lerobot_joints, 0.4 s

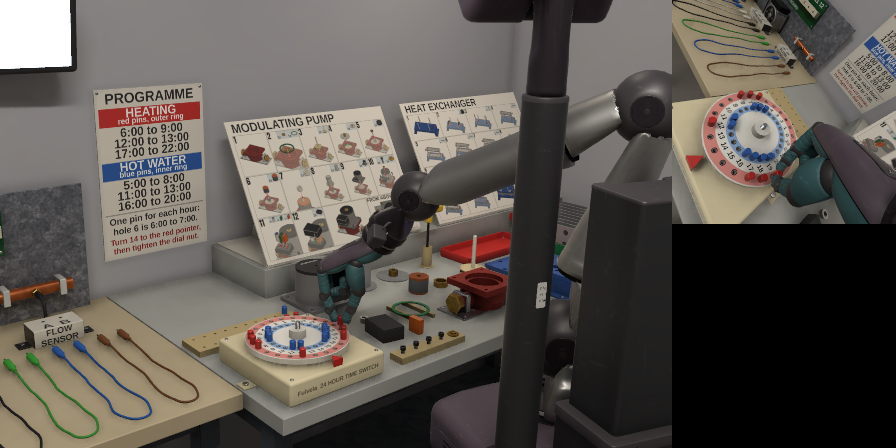R joints -54 -13 -9 129 0 26 -3, 297 257 78, 0 0 -100, 67 74 1, 0, tips 15 36 124, 17 56 126, 7 45 62, -10 43 56, -22 41 51. Torso joints 533. Base. Camera -823 703 585, 89 -35 -28, -36 -93 1
{"j1.pos": -53.6, "j2.pos": -13.2, "j3.pos": -8.8, "j4.pos": 129.3, "j5.pos": -0.2, "j6.pos": 26.4, "j7.pos": -3.1, "grip.pos": 0, "thumb_x.pos": 15.2, "thumb_y.pos": 35.9, "thumb_z.pos": 124.2, "index_x.pos": 16.5, "index_y.pos": 55.8, "index_z.pos": 125.8, "middle_x.pos": 6.8, "middle_y.pos": 45.3, "middle_z.pos": 62.3, "ring_x.pos": -9.9, "ring_y.pos": 42.6, "ring_z.pos": 56.0, "little_x.pos": -21.6, "little_y.pos": 41.2, "little_z.pos": 51.0, "t1.pos": 533.4, "forward.pos": 0.0, "left.pos": 0.0, "turn_left.pos": 0.0}

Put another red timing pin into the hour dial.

{"j1.pos": -53.7, "j2.pos": -12.7, "j3.pos": -8.9, "j4.pos": 129.5, "j5.pos": 0.0, "j6.pos": 25.7, "j7.pos": -3.3, "grip.pos": 0, "thumb_x.pos": 16.2, "thumb_y.pos": 46.5, "thumb_z.pos": 121.1, "index_x.pos": 18.1, "index_y.pos": 44.9, "index_z.pos": 122.0, "middle_x.pos": 6.8, "middle_y.pos": 45.3, "middle_z.pos": 62.2, "ring_x.pos": -10.1, "ring_y.pos": 42.9, "ring_z.pos": 55.8, "little_x.pos": -21.3, "little_y.pos": 41.2, "little_z.pos": 50.9, "t1.pos": 533.4, "forward.pos": 0.0, "left.pos": 0.0, "turn_left.pos": 0.0}
